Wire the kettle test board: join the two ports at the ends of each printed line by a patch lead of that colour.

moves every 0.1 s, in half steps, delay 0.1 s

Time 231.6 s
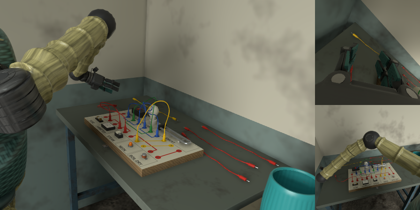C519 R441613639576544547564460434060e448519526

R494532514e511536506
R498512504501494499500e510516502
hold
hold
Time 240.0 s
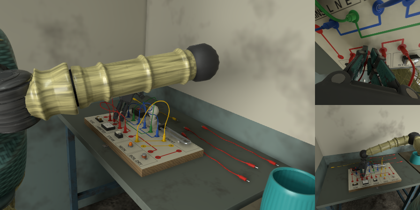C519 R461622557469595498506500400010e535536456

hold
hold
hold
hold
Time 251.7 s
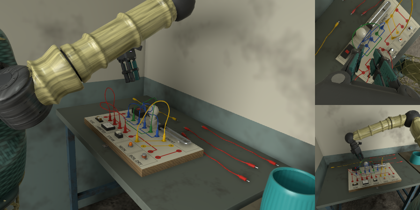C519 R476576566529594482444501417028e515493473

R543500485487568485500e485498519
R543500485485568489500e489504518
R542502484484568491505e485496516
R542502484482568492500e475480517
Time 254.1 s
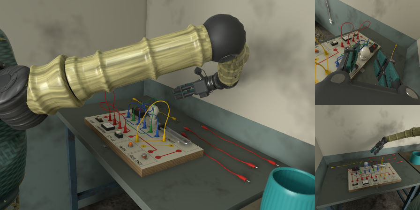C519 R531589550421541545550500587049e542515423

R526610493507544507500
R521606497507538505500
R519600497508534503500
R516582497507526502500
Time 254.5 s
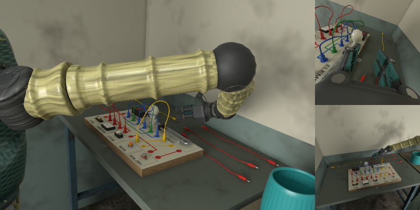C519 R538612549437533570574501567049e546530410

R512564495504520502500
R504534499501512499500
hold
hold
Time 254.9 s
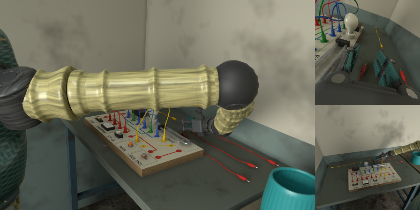C519 R541623549445531578582500557049e548539406

hold
hold
hold
hold
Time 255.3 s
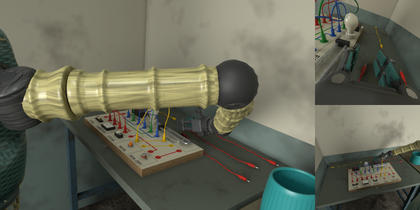C519 R540623548446531578582500557049e547539406

R496498501
R494498503
hold
hold
hold
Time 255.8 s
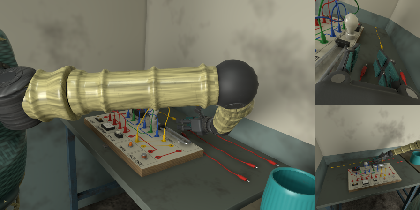C519 R540623549446531578582500557049e547539406

R504512496499506499488
R507526493499510499477
R508536491499510499500
R509538492496510498500
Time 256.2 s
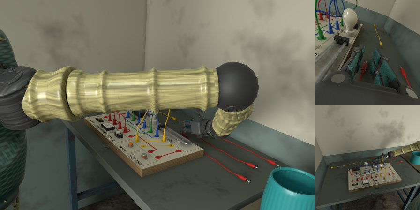C519 R541627548449532580584500554026e548540405

R504534496
R500526500499504499500
R499514501
R499506499500500500500
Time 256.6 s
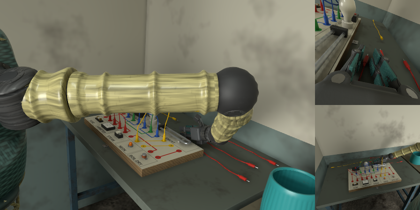C519 R542633547453534582587500550025e548543405

hold
hold
hold
R500506500497500500490
R500506500497500500490
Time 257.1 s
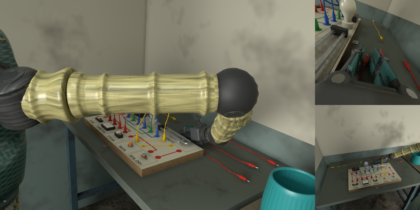C519 R542633547453533582587500550025e548544405

R500506500499500499475
hold
hold
hold
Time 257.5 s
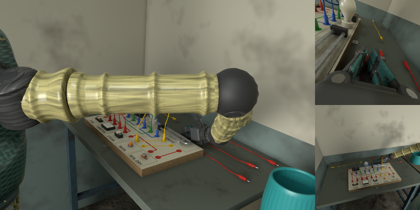C519 R542633547453533582587499550011e548544405

R500492500
R499470501497500500500e498486486
R495440507496494498500
R488414514493486495500
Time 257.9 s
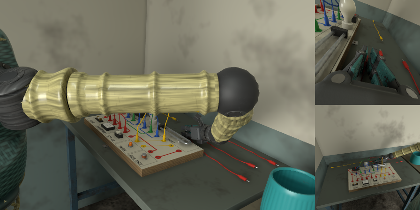C519 R542631547453534581587500550010e548543403

R479400524489480491500
R473394535485474489500
R465396545484470488500
R459404556484468485500
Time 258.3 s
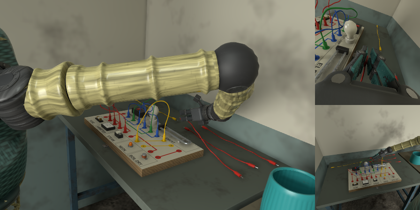C519 R539611552445542572579500561010e545526410

R451414565485468484500
R448424574485468484500
R446432578485468484500e451436616
R445434579488470484500e447446615
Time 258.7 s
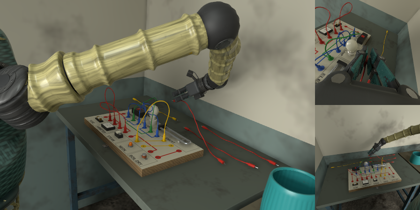C519 R529593565436556553563499578010e537506432

R443434578490470482500e441450612
R442434579491470481500
R442436579491470481500
R440438580494470481500
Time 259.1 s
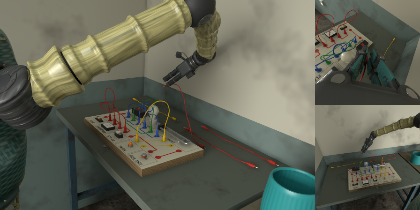C519 R518579581434568532544500590010e525495456

R438442580494470481500
R433448578495470480500
R428454578497470479500
R422458578497470479500
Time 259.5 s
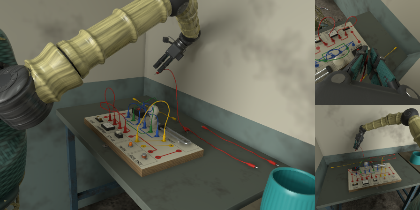C519 R505567599439578514522500597010e509490479

R419466575498470480500e417508590
R415474573501470480500e417514585
R414478572501470480500e410518583
R410482570501472480500e406522581
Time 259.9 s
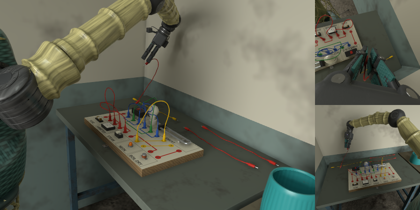C519 R488559615450587500500499600010e490491499

R408482571503472479500e402528577
R408484571505470479500
R410484570507470481500
R410486570507468481500
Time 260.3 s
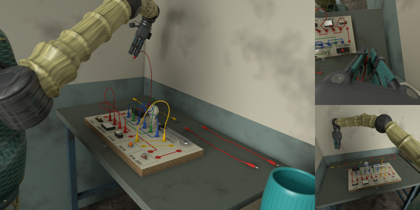C519 R469555631465593492478500597010e469497517

R411496556511462477500
R415518531516452470500
R441528497517454471500
R479536465515464478500
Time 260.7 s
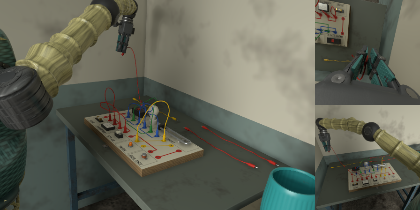C519 R450555643485598492451500587010e449503527

R506542446514472485500
R515548436513472488500e536410433
R518552425513472488500
R523558415513472488500
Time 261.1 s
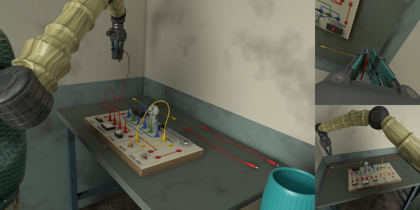C519 R448565633500600500431500572010e450483515

R526562409513472488500
R528564408515470489500
R526564407516470491500
R526564407516472491500e530456441
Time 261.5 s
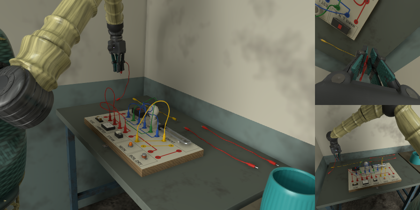C519 R453578614508599513417499555010e457468500

R525564408516472491500e524464446
R525568414516472491500
R521578425516474494500
R516588440512480495500
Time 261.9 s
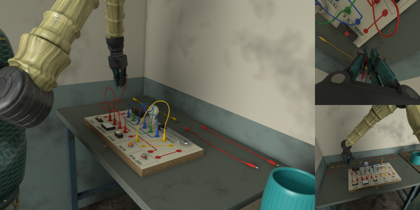C519 R458592595510596527407500537010e462460488

R509594468506490497500
R502592490
R499574501
R500550500
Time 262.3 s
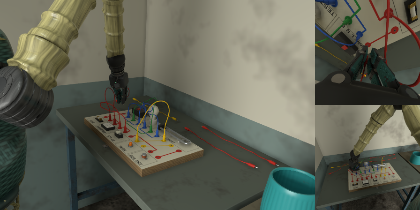C519 R461612587509594534404500527010e457463494

R499524499
hold
hold
hold
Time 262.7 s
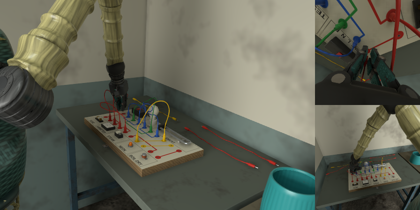C519 R461619587510594534404500528010e454466499

hold
hold
hold
R501500499
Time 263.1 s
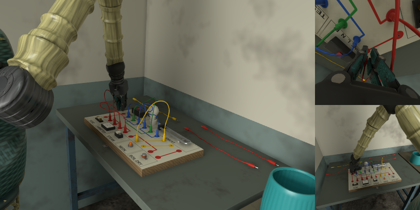C519 R461619587510594534404500528010e454466499

hold
hold
hold
R501506501
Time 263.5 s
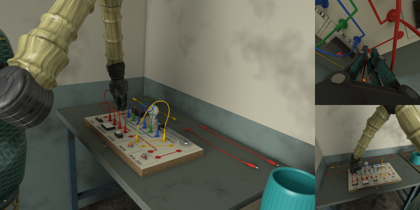C519 R461619587509594534404500528010e454466499

R501514501
R501518501
R500516500
R499514499
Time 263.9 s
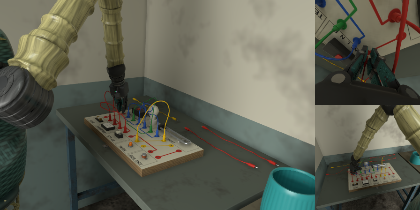C519 R461622587509594533404500528010e454468501

R499512499
R500510500
hold
hold
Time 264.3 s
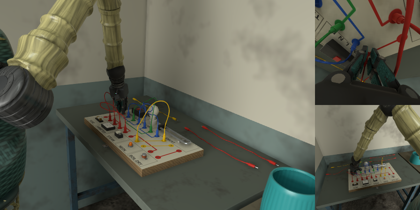C519 R461623587510593534404500528010e452469502

R500510500
R501514501497500500500
R501518501496500501500
R500518500
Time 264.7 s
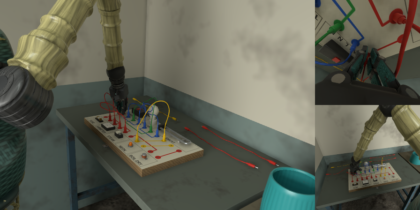C519 R461624587510594534404500528010e452469503

R501524499496500501500
R501528499e525522510
R503526500493500501500e529520509
hold
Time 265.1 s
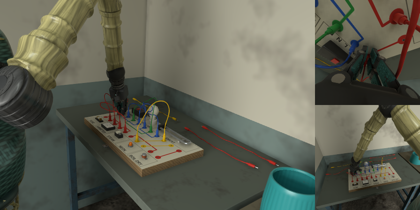C519 R461626587509594534404500528011e453470504

R501512499496500501500
R501506499500500500500
R501502499
R501500499499502499513
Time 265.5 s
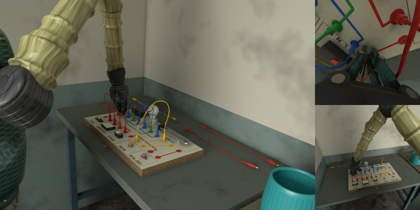C519 R461626587509594534404499527010e454470504

hold
hold
R499498499500500500500
hold
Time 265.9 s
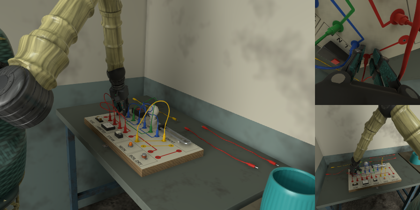C519 R461626587509594533404500528024e453470504

R500500500
hold
R500500500
hold
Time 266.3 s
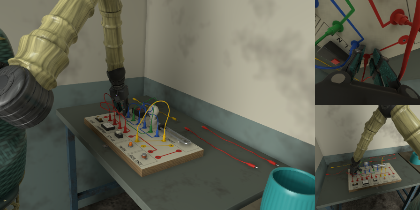C519 R461626587509594533404500528024e453470504

R499496499
R498478491494500503500
R494454481487500504500
R494432473481500506500
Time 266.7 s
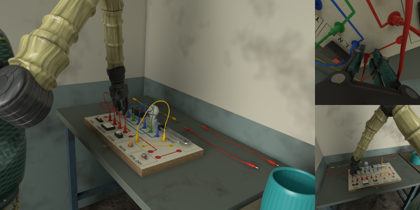C519 R461623586509595531404500528024e456469502

R492420470478500506500
R490422471478498506500
R490436477481498506500
R494462487487500504500
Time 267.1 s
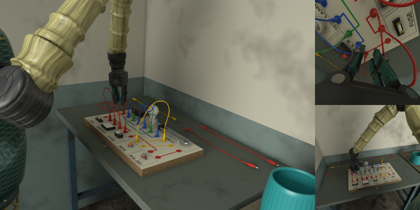C519 R459607580505598517404500527024e470464489

hold
hold
R500500500
Re512504495
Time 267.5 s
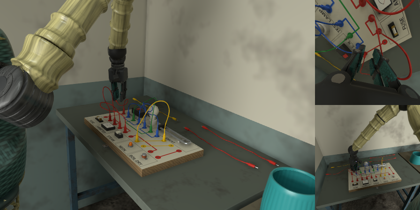C519 R458604579504599513404500528024e472463486

hold
hold
hold
R495484494496500501500
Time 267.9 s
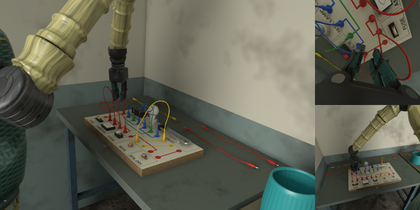C519 R459604578504599513404500528024e474464486

R496466487490500504500
R497450481487500504500
R494446478486500505500
R491446481486500505500
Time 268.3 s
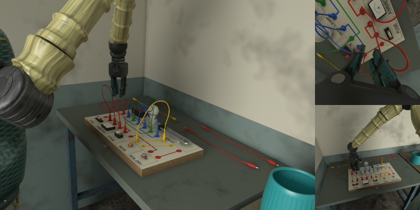C519 R458596575502600506404500528024e476463482

R494454484486500505500
R498474491
R499492496496500501500
hold
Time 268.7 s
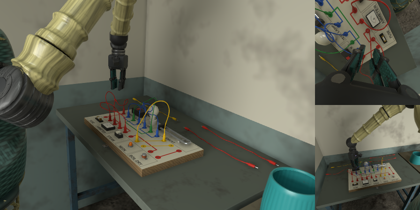C519 R457589573499600498404499528024e478461478

R499500501
hold
hold
hold
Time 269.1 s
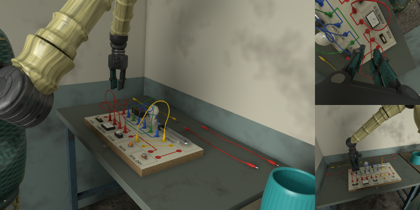C519 R457589573499600498404499528024e478461478

R497484503492508500500
R494470508480518502500
R490476531471534504500e482526549
R487494555467552505504e476548578
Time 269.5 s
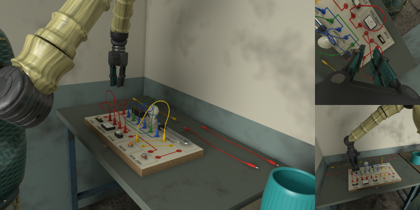C519 R456584574497599489407501537024e476461480

R489516574467562508500
R488528583470564508504
R490530584474566510500
R490530587475568511505
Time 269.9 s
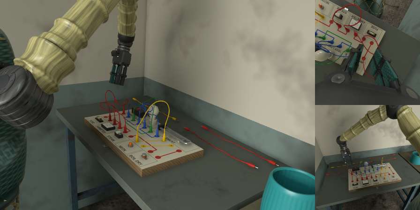C519 R454587590481594471432509572032e471474498

R491530586476568516500
R488530586479568519504e518598556
R491528586483568520500
R491526586485568522505
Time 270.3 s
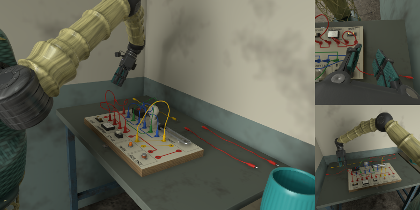C519 R451593608455585471472518594041e471494513

R491526586489568523500
R490528584492568524504
R491526586494570527500
R491526586497570527504
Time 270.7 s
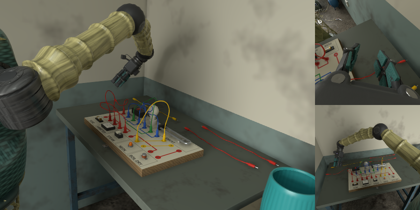C519 R449598627432573492516525595051e476510520

R492526587500570527500
R492528587503570527503
R494536586506570524500
R494546583509570525500
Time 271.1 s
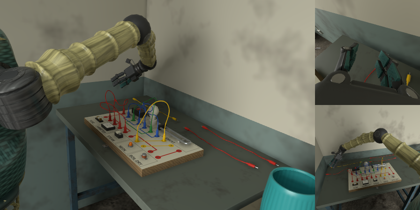C519 R448604645424558528554533577058e481520520

R494558580512568522500
R497568575512564519500
R498564558511552515500
R501552540507538510500
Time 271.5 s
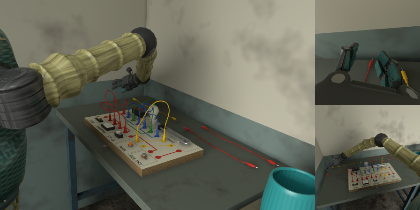C519 R447616662437544564578539549058e487531520

R502528520504522504500
hold
R500500500
hold
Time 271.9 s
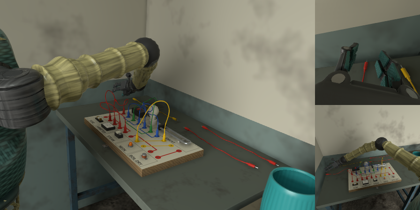C519 R447621666445540573582541539058e491540519

hold
R495508497508502491493
R489514497515506481479
R485524495520508471500
R482528492523508466479
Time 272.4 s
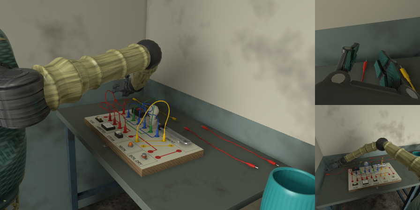C519 R446623665449540576586533539047e494543517

R482530492525506465500
R486530494522504467500
R493532495514504480500
R496528498
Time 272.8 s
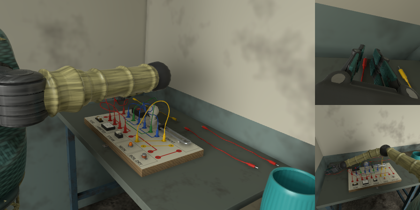C519 R442629664463539585592504538026e504564510

R499518501503500500500
hold
hold
hold
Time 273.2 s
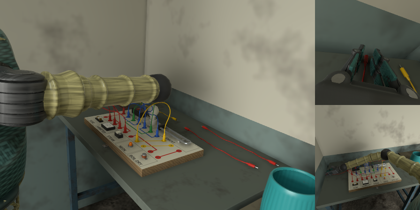C519 R442633664465537586593500537026e504573508

hold
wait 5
R500504500500500500490
R500504500500500500490
R500504500499500501474
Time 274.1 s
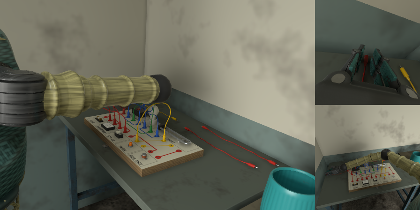C519 R442633664465537586593499538026e505573508

hold
hold
hold
R497504500
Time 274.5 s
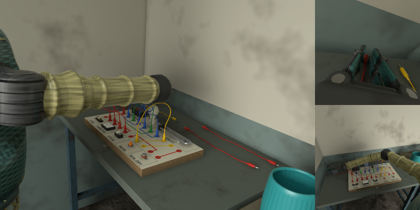C519 R443633664465537586593500537011e505573508

hold
hold
hold
Re499508501
Re500516497
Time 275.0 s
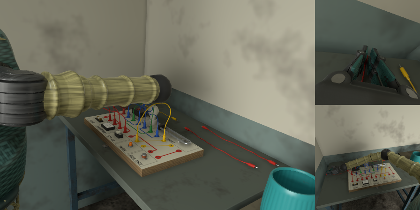C519 R443633664465537586593500537010e505573508

Re500522497
Re502524493
Re500526494
R497504500500500500500e500530492
